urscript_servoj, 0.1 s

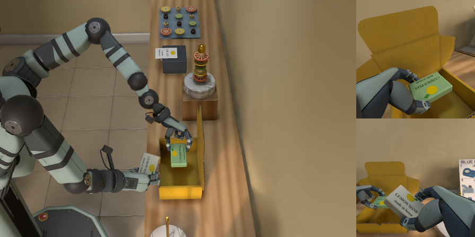R joints 153 0 -15 135 -40 30 25, 490 -138 206, 28 70 -66, 92 -38 -2, 46, tips 14 11 105, 19 69 105, 5 69 105, -9 36 47. L joints 115 24 47 95 16 8 -6, 597 21 123, -1 -57 -82, -100 0 0, 49, tips 12 -9 104, 21 -70 105, 5 -70 105, -8 -36 47. Torso joints 739. Base. Camera 542 -844 1219, 4 68 -74, 100 -6 0
servoj([2.6771, -0.0052, -0.2664, 2.3640, -0.7048, 0.5156, 0.4444]) # right
rq_move(109) # right
set_thumb([0.014, 0.011, 0.105]) # right
set_index([0.019, 0.069, 0.105]) # right
set_middle([0.005, 0.069, 0.105]) # right
set_ring([-0.009, 0.036, 0.047]) # right
servoj([2.0068, 0.4205, 0.8238, 1.6593, 0.2751, 0.1421, -0.0973]) # left
rq_move(100) # left
set_thumb([0.012, -0.009, 0.104]) # left
set_index([0.021, -0.070, 0.105]) # left
set_middle([0.005, -0.070, 0.105]) # left
set_ring([-0.008, -0.036, 0.047]) # left
set_torso([0.739])
set_base([0.000, 0.000, 0.0000])

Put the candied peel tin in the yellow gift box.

servoj([2.6780, -0.0042, -0.2668, 2.3648, -0.7061, 0.5149, 0.4429]) # right
rq_move(155) # right
set_thumb([0.015, 0.039, 0.099]) # right
set_index([0.019, 0.057, 0.104]) # right
set_middle([0.005, 0.055, 0.101]) # right
servoj([1.9017, 0.3266, 0.8160, 1.5453, 0.2292, 0.1558, -0.1186]) # left
rq_move(147) # left
set_thumb([0.015, -0.040, 0.097]) # left
set_index([0.019, -0.053, 0.103]) # left
set_middle([0.005, -0.056, 0.102]) # left
set_base([0.000, 0.000, 0.0001])
